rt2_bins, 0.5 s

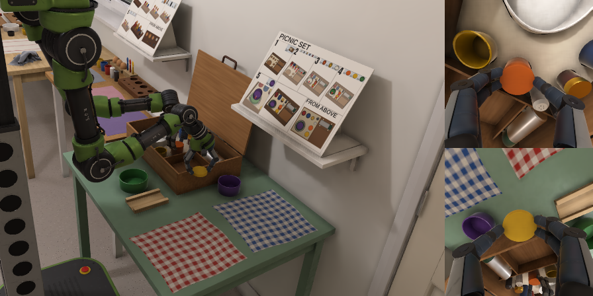R 517 -195 141, 0 0 -100, -94 34 0, 48, tips 0 -33 145, 12 32 146, -12 33 147. L 587 119 72, 0 0 -100, 87 50 0, 47, tips 0 31 144, 12 -33 146, -12 -34 146. Base. Camera -219 -1369 1027, 50 71 -49, 84 -53 9

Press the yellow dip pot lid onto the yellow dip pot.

0 128 128 128 128 128 128 187 128 128 128 128 128 128 128 128 128 129 128 135 128 128 128 190 128 136 132 128 123 130 128 122 130 128 128 128
